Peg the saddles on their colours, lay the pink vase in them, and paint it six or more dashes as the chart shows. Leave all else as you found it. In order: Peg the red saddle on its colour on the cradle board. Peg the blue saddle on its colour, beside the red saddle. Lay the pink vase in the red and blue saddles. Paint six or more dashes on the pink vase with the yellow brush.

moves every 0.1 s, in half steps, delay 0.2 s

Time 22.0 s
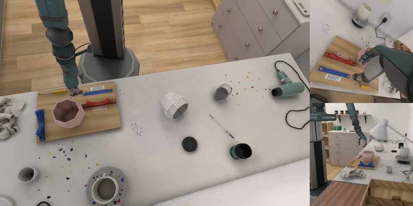C566 R440681345506597524492524403044t515517624i521576625m504576625e435544400

Re500508518
Re500510518
Re500510518
Re500510518
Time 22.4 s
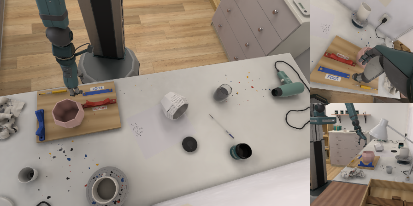C566 R440681345506597524492524403044t515517624i521576625m504576625e435546403

Re500512518
Re500512520
Re500514520
Re500514520
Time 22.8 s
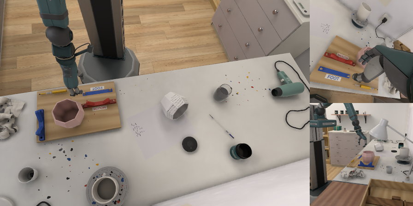C566 R440681345506597524492524403044t515517624i521576625m504576625e435548407

R500500500e500514520
Re500516520
Re501516521
Re500518522
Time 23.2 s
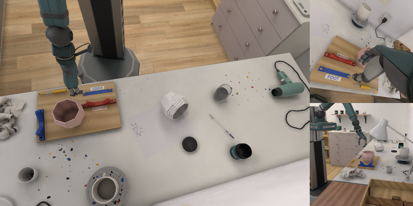C566 R440681345506597524492524403044t515517624i521576625m504576625e435551411

Re500518522
Re500518522
Re501520521
Re500520522
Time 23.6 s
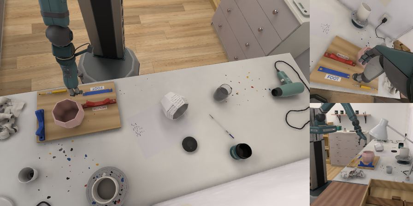C566 R440681345506597524492524403044t515517624i521576625m504576625e435554416

Re500522522
Re500522522
Re500524522
R500500500e500524522
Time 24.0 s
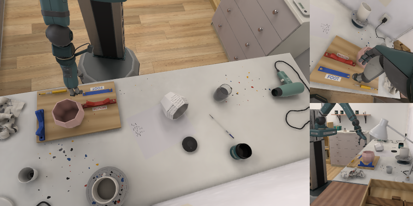C566 R440681345506597524492524403044t515517624i521576625m504576625e435558421

Re501526521
Re500522520
R500502500e501520515
Re501516511
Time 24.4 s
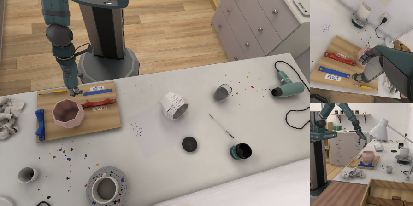C566 R440681345506597524492524403044t515517624i521576625m504576625e435563425

Re500514509
Re500512509
Re500512509
hold
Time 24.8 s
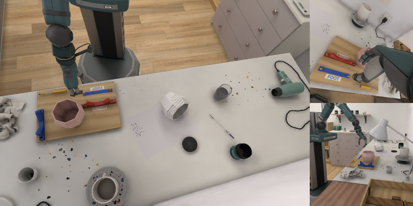C566 R440681345506597524492524403044t515517624i521576625m504576625e435566428

Re500506504
hold
hold
hold
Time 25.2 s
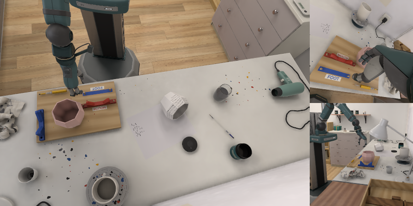C566 R440681345506597524492524403044t515517624i521576625m504576625e435568430

hold
R491500495502506499500
R480500490505512496500
R468500484506518495500
R458502482508524494500
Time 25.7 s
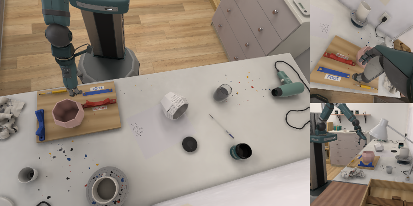C566 R439681345507597525490525404044t515517624i521576625m504576625e435568430

R449500478510528493500
R443500474512532492500
R438500472512534492500
R436502473512536492500
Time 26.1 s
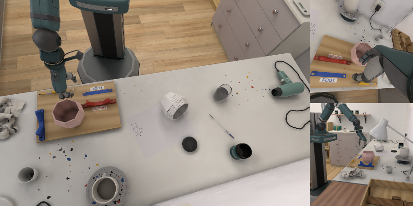C566 R432681341515595528477531408044t515517624i521576625m504576625e432571426

R436502473512536492500
R438504472512536492500
R438510472510536493500
R439514474510536493500
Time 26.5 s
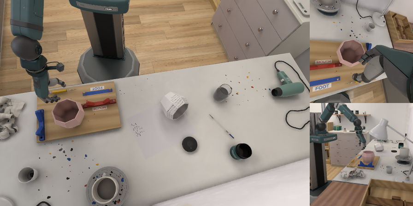C566 R419681335530590531455542421044t515517624i521576625m504576625e426577420

R441520475512534492500
R444524476513534494500
R446530475513534494500
R446534475513536494500
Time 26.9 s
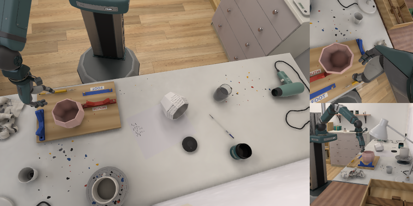C566 R409683330540586530441550436044t515517624i521576625m504576625e420586413

R449540476513536494500
R453542476513534494500
R458538478512530497500
R462534480510526498500
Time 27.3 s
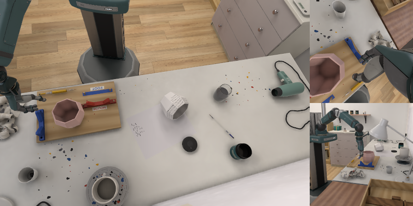C566 R397691323553581526429558461044t515517624i521576625m504576625e413600406

R471526485508520498500
R480520490506514499500
R488510494502508499500
R495504498500504500500
